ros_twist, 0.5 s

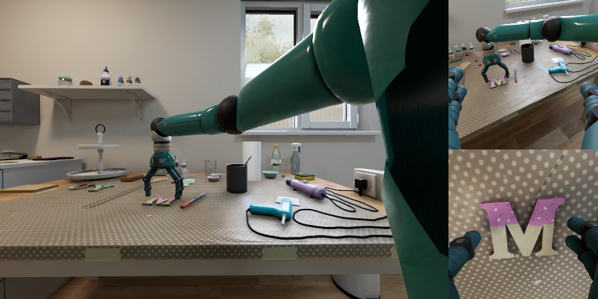R 685 -293 32, -2 -1 -100, -80 -60 2, 97, tips 0 -58 145, 12 57 146, -12 57 146. L 395 55 304, 31 -93 -19, -95 -29 -14, 126, tips 0 75 145, 12 -74 147, -12 -74 147. Camera 154 -64 193, 70 -71 -1, -71 -70 0

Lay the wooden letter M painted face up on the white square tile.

right_twist: {linear: {x: -0.005, y: 0.003, z: -0.023}, angular: {x: 0.01, y: -0.01, z: -0.01}}
right_gripper: {position: 0.098}
right_thumb: {thumb_x: 0.000, thumb_y: 0.000, thumb_z: 0.000}
right_index: {index_x: 0.000, index_y: 0.000, index_z: 0.000}
right_middle: {middle_x: 0.000, middle_y: 0.000, middle_z: 0.000}
left_twist: {linear: {x: 0.000, y: 0.000, z: 0.000}, angular: {x: 0.00, y: 0.00, z: 0.00}}
left_gripper: {position: 0.126}
left_thumb: {thumb_x: 0.000, thumb_y: 0.000, thumb_z: 0.000}
left_index: {index_x: 0.000, index_y: 0.000, index_z: 0.000}
left_middle: {middle_x: 0.000, middle_y: 0.000, middle_z: 0.000}
